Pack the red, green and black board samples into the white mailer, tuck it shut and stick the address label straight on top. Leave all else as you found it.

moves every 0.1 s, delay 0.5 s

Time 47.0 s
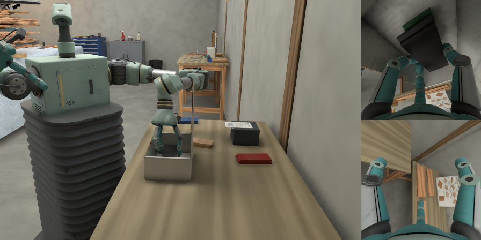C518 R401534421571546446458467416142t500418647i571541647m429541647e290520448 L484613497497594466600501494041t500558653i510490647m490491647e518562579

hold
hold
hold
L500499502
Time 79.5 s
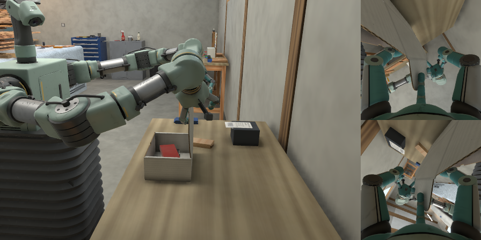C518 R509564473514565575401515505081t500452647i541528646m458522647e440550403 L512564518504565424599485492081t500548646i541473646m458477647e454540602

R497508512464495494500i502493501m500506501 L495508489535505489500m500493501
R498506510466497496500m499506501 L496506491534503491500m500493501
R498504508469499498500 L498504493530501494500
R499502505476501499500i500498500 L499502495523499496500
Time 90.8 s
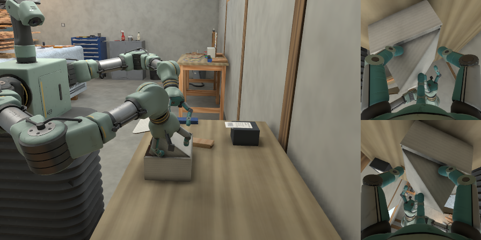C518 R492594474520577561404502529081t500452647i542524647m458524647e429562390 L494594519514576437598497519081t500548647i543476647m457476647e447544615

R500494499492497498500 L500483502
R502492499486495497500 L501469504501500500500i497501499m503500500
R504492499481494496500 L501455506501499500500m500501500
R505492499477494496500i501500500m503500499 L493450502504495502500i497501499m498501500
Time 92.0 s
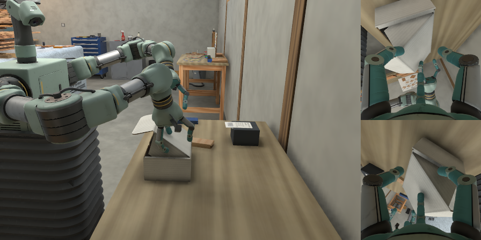C518 R495591473522593531403518513078t500452647i541524647m461523646e438546400 L487575517518584449594501534080t500548647i543477646m459476647e445526610

R509501531490497498500 L450504469515470501500i498498501
R508502529i497501500 L458512474511478500500i496498500
R505502523 L470520482506486500500
R503501516i497501500 L483521490
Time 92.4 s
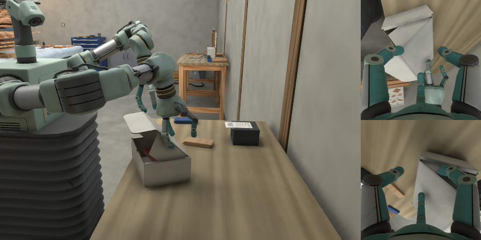C518 R499589476525596507403525499080t500452647i543524647m460524646e444535414 L472574507524594477575497566080t500548647i543477646m459476647e446507590

Ri499500500 L492515496i498498500
hold
L498502500
R499499500 Li500499500
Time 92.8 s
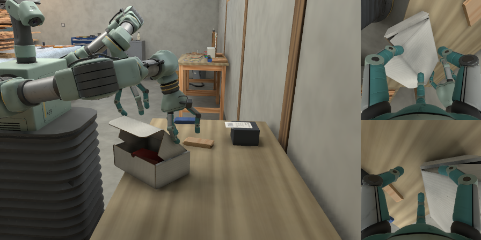C518 R502590484527596499404527494080t500452647i542524647m459524647e449533426 L458576500528596498554486583079t500548647i541477647m459476647e444498568

Li501499500
hold
Li502499501
R498499501 Li503499501
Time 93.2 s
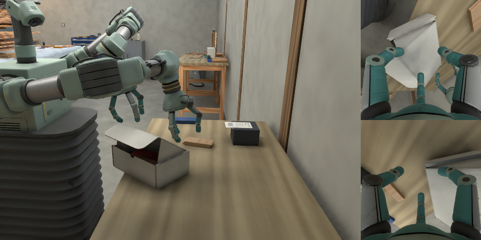C518 R502590486527596499404527495080t500452647i541524647m459524647e449533427 L456580499527596499552486584079t500548647i540475647m459476647e445499565

R494498504
R488497508 Li503499500
R484497510 Li503499500
R482499510
R485502506
R489505502 L499498501
Ri501501500 L500493506i499500500
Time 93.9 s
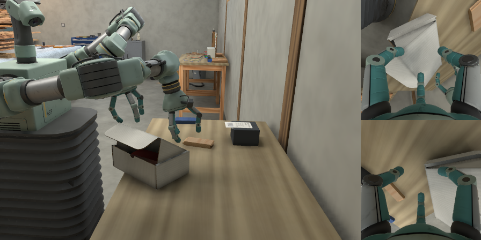C518 R502590487527596499404527495080t500452647i541524647m459524647e449533427 L456580499527596499552486584079t500548647i540476647m459476647e446500565

L501488512
R498502499 L503485520499497500500
Ri502504501 L504488527499494499500i499501500
Ri502505501 L506497533498487499500
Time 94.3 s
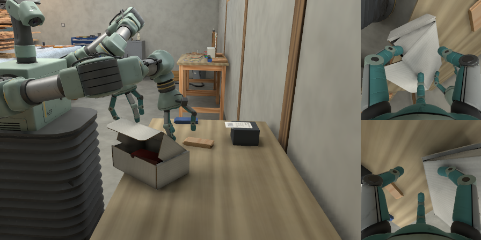C518 R497590489527596499404527494079t500452647i541523647m459524647e449532428 L456580499527596499552486584081t500548647i543476647m459476647e446500565

Ri502506501 L508507538497482499500
Ri502506500 L510514541496478499500
Ri502506500 L511517542496476499500
Ri502506500 L510519540496476499500
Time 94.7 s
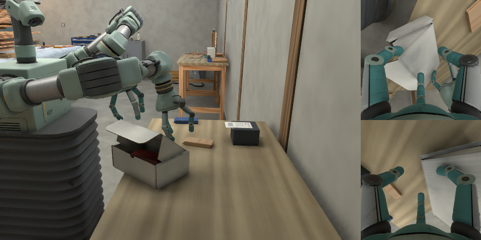C518 R496591489527596499404527494078t500452647i540521646m459524647e449532427 L457578501527596499552486584080t500548647i543475647m459476647e445498568

Ri502506500 L509521537497478499500
Ri502506500 L507526528497482499500e506517519
Ri502506500 L506530520498487500500e509518510
L504533509499492500500
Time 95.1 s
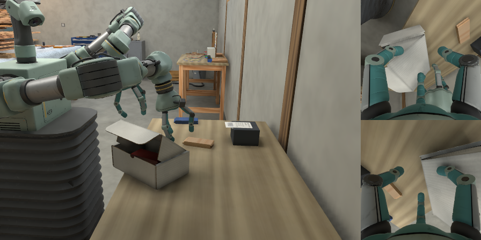C518 R496591489527596499404527494079t500452647i541522647m459524647e449533427 L459578512528596500538489592080t500548647i542476647m459476647e444499578

L503534502
L501535497
L501534495e519529491
L500532495e519534493
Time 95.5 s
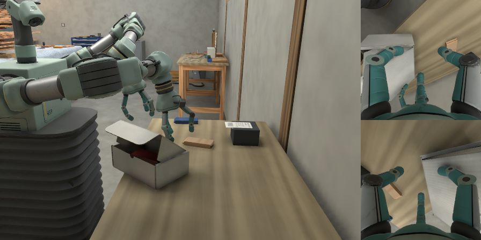C518 R496591489527596499404527494080t500452647i542524646m459524647e449533427 L463586525529596503513493599080t500548647i542476647m459476647e445505589

Ri502504501 L500529495e518536496
L500520496e513528498
hold
hold
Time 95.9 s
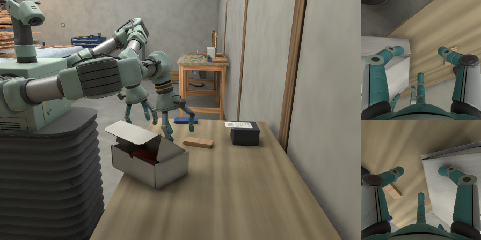C518 R496591489527596499404527494080t500452647i542525646m459524647e449532427 L464597526529596504508493599080t500548647i542476647m459476647e450512587

hold
Ri501503500
hold
hold
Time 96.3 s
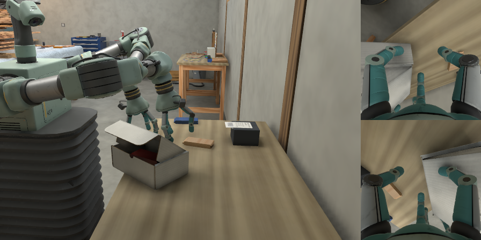C518 R496591489527596498404527494080t500452647i542525647m459524647e449533427 L465606525528596504508493599080t500548647i542476647m459476647e454521586

Ri501502500 L502499498
L504499495e504509498
L507499493e505512497
L508499492e506514498
L510499497500501500500
R500500499 L513499502500503499500
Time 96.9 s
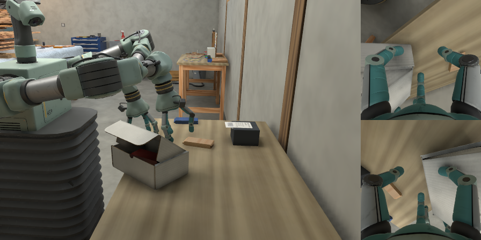C518 R496591489527596499404527494080t500452647i542525647m459524647e449533427 L465606524529596504508493599080t500548647i542476647m459476647e455521585

L518499507499506499500
R501500499 L522499509499508499500
R502500500 L526499510499509500500i498499500
R503500500i501501500 L528499510499509500500i497499500
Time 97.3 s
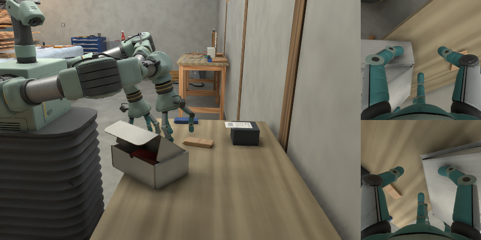C518 R496591489527596499404527494080t500452647i542525647m459524647e449533427 L467607522528596504508493599080t500548647i542476647m459476647e456524585

R503500499 L529499509499509500500
R502499499 L528499508499509500500i496500500
R502499499 L525499506499509500500
L521499505500507500500
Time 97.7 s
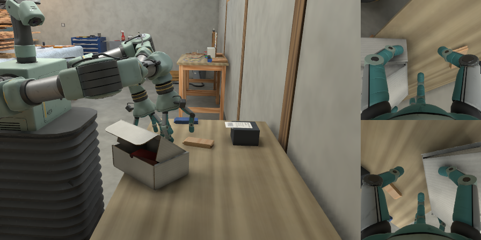C518 R497592489527596499404527494080t500452647i542525647m459524647e449533427 L474607525529596501515494599081t500548647i544476647m459476647e455526590

L513499503500505499500i500500499
R499499499i501500500 L507498501i501500500
Ri500499500
hold
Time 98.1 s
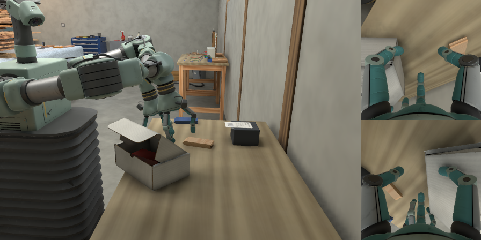C518 R498592489527596499404527494080t500452647i542525647m459524647e449533427 L482607527529596498524495597080t500548647i541476647m459476647e454527593

hold
hold
hold
hold
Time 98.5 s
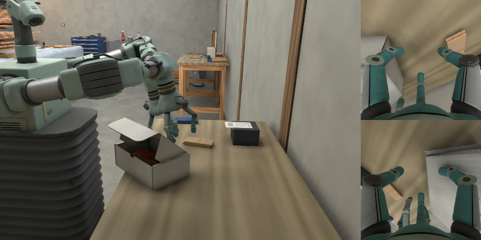C518 R498592489527596499404527495080t500452647i542524647m459524647e449533427 L486607528529596496529495596079t500548647i541476647m459476647e454528595

R499498499
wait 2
R507495497503501502500 L494499503500499500500
R515493494506502505500 L489498507
R524493489511503509500 L484498511500498501500
R528496484514503512500 L481498512500497501500e494496511
R529502477517504514500 L479498506500497501500
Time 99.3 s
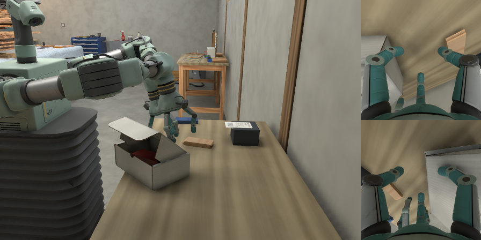C518 R498592489527596499404527495080t500452647i541524647m459524647e449533427 L486607528529596496529495596080t500548647i541476647m459476647e454528595

R527508472518504515500 L477498499500497501500
R521517471517504514500 L476498490500497501500
R515524475514503512500 L477498485500497501500
R506531484509502508500 L478499481500497500500
